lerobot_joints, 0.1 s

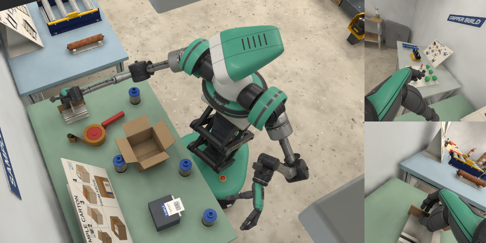R joints 59 44 -22 52 6 -90 99, 577 -629 69, 23 -9 -97, -34 -94 1, 13, tips 16 34 123, 23 63 125, 6 61 125, -10 40 65, -21 39 59. L joints 22 51 22 133 35 -90 99, 507 381 330, 75 -35 -55, -42 -91 1, 96, tips 15 12 123, 21 -106 124, 4 -106 125, -13 -107 122, -28 -104 102. Torso joints 223. Base. Camera 948 438 1577, -41 -32 -86, -67 74 5
{"right_j1.pos": 59.1, "right_j2.pos": 44.2, "right_j3.pos": -22.0, "right_j4.pos": 52.4, "right_j5.pos": 6.2, "right_j6.pos": -90.2, "right_j7.pos": 99.2, "right_grip.pos": 14, "right_thumb_x.pos": 15.7, "right_thumb_y.pos": 33.9, "right_thumb_z.pos": 123.3, "right_index_x.pos": 23.4, "right_index_y.pos": 62.8, "right_index_z.pos": 124.7, "right_middle_x.pos": 6.1, "right_middle_y.pos": 61.4, "right_middle_z.pos": 124.5, "right_ring_x.pos": -9.7, "right_ring_y.pos": 40.1, "right_ring_z.pos": 64.8, "right_little_x.pos": -21.5, "right_little_y.pos": 39.3, "right_little_z.pos": 58.6, "left_j1.pos": 21.9, "left_j2.pos": 51.1, "left_j3.pos": 21.7, "left_j4.pos": 133.0, "left_j5.pos": 34.8, "left_j6.pos": -90.4, "left_j7.pos": 98.6, "left_grip.pos": 100, "left_thumb_x.pos": 15.1, "left_thumb_y.pos": 12.0, "left_thumb_z.pos": 123.1, "left_index_x.pos": 21.1, "left_index_y.pos": -105.7, "left_index_z.pos": 124.2, "left_middle_x.pos": 4.0, "left_middle_y.pos": -106.2, "left_middle_z.pos": 125.3, "left_ring_x.pos": -12.5, "left_ring_y.pos": -106.9, "left_ring_z.pos": 121.5, "left_little_x.pos": -28.1, "left_little_y.pos": -104.4, "left_little_z.pos": 102.2, "t1.pos": 222.9, "forward.pos": 0.0, "left.pos": 0.0, "turn_left.pos": 0.0}

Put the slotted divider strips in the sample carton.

{"right_j1.pos": 58.6, "right_j2.pos": 44.0, "right_j3.pos": -22.0, "right_j4.pos": 52.2, "right_j5.pos": 6.1, "right_j6.pos": -89.5, "right_j7.pos": 99.5, "right_grip.pos": 9, "right_thumb_x.pos": 15.7, "right_thumb_y.pos": 38.9, "right_thumb_z.pos": 122.2, "right_index_x.pos": 23.4, "right_index_y.pos": 59.8, "right_index_z.pos": 124.7, "right_middle_x.pos": 6.1, "right_middle_y.pos": 57.4, "right_middle_z.pos": 123.5, "right_ring_x.pos": -9.7, "right_ring_y.pos": 40.1, "right_ring_z.pos": 63.8, "right_little_x.pos": -21.5, "right_little_y.pos": 39.3, "right_little_z.pos": 57.6, "left_j1.pos": 21.9, "left_j2.pos": 51.1, "left_j3.pos": 21.7, "left_j4.pos": 133.0, "left_j5.pos": 34.8, "left_j6.pos": -90.4, "left_j7.pos": 98.6, "left_grip.pos": 100, "left_thumb_x.pos": 15.0, "left_thumb_y.pos": 11.9, "left_thumb_z.pos": 123.1, "left_index_x.pos": 21.1, "left_index_y.pos": -105.6, "left_index_z.pos": 124.2, "left_middle_x.pos": 4.0, "left_middle_y.pos": -106.2, "left_middle_z.pos": 125.3, "left_ring_x.pos": -12.6, "left_ring_y.pos": -106.9, "left_ring_z.pos": 121.5, "left_little_x.pos": -28.1, "left_little_y.pos": -104.4, "left_little_z.pos": 102.2, "t1.pos": 222.9, "forward.pos": 0.0, "left.pos": 0.0, "turn_left.pos": 0.0}
